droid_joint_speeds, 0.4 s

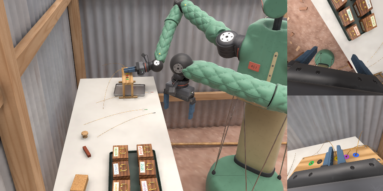R joints 58 121 -101 134 -29 -63 130, 382 -797 938, 70 -70 -14, -71 -71 0, 12. L joints 94 15 -80 88 -87 101 -107, 783 -115 1092, 0 0 -100, 0 -100 0, 110. Torso joints 616. Camera 1665 442 1740, -67 -56 -49, -65 76 0

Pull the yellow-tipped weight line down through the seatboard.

[0.01, 0.01, 0.10, -0.04, 0.09, 0.08, -0.05, 0.89, 0.00, 0.00, 0.00, 0.00, 0.00, 0.00, 0.00, 0.00, 0.000]
